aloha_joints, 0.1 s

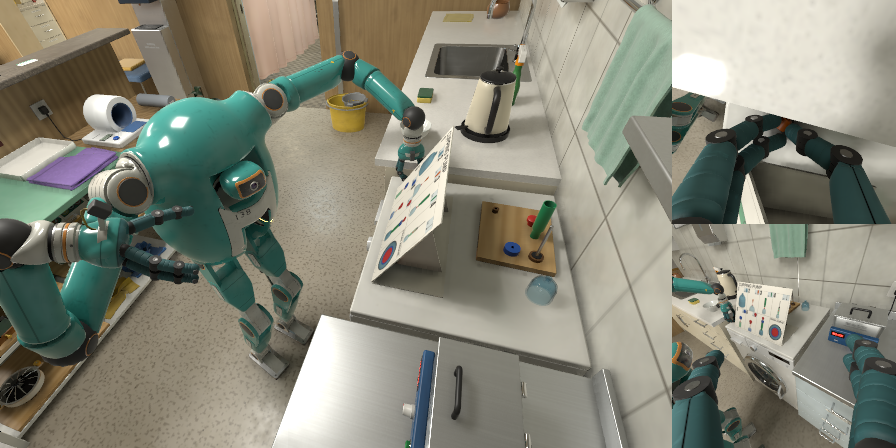R joints 28 55 47 131 -69 93 -87, 330 -278 372, 54 76 -37, 80 -60 -6, 126, tips 0 -75 146, 12 74 147, -12 74 147. L joints 49 94 -58 97 -87 68 48, 396 504 17, 2 1 -100, 85 52 2, 0, tips 0 10 145, 12 -11 146, -12 -4 145. Torso joints 479. Base. Camera 788 -442 777, -45 56 -70, 82 57 -7
[0.848, 1.634, -1.006, 1.687, -1.517, 1.194, 0.834, 0.00, 0.000, 0.010, 0.145, 0.012, -0.011, 0.146, -0.012, -0.004, 0.145, 0.494, 0.952, 0.826, 2.283, -1.202, 1.626, -1.522, 1.00, 0.000, -0.075, 0.146, 0.012, 0.074, 0.147, -0.012, 0.074, 0.147, 0.479, 0.000, 0.000, 0.000]

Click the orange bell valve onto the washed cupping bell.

[0.851, 1.642, -1.001, 1.697, -1.513, 1.199, 0.838, 0.00, 0.000, 0.006, 0.143, 0.012, -0.007, 0.144, -0.012, -0.004, 0.144, 0.494, 0.952, 0.827, 2.283, -1.201, 1.626, -1.521, 1.00, 0.000, -0.075, 0.146, 0.012, 0.074, 0.147, -0.012, 0.074, 0.147, 0.479, 0.000, 0.000, 0.000]
